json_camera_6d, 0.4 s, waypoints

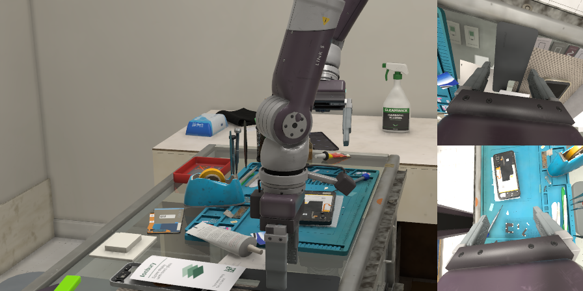R 208 -15 1493, -9 93 -35, -98 -2 20, 94. L 95 180 1078, 2 97 26, -27 25 -93, 81. Base. Camera 486, -3 -96 -26
{"right": {"position": [0.208, -0.015, 1.493], "rotation": [-0.177, -0.364, -0.914, -0.980, -0.023, 0.198], "gripper": 0.094}, "left": {"position": [0.095, 0.180, 1.078], "rotation": [0.962, 0.055, -0.267, -0.272, 0.250, -0.929], "gripper": 0.081}, "base": [0.000, 0.000, 0.000]}

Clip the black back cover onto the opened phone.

{"right": {"position": [0.208, -0.015, 1.493], "rotation": [-0.176, -0.365, -0.914, -0.980, -0.023, 0.198], "gripper": 0.094}, "left": {"position": [0.097, 0.195, 1.082], "rotation": [0.965, 0.050, -0.258, -0.262, 0.246, -0.933], "gripper": 0.081}, "base": [0.000, 0.000, 0.000]}
